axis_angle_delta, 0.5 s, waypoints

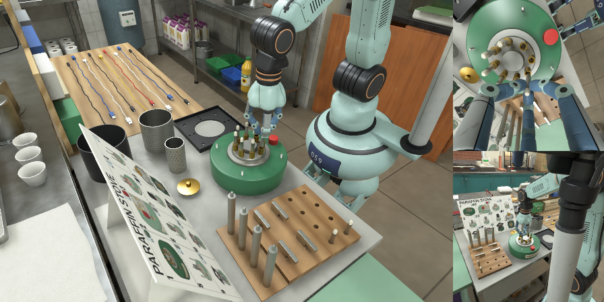R 353 6 164, -1 0 -100, -45 89 0, 5, tips 0 -12 145, 8 5 144, -9 5 144. Base. Camera 789 478 627, -43 -64 -64, -83 56 0

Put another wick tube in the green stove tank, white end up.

position: 0.1 -0.2 -0.9; gripper: 0.0; thumb: 0.0 0.7 -0.4; index: -0.8 -0.5 -0.4; middle: 0.8 -0.5 -0.4
base: 0.0 0.0 0.0
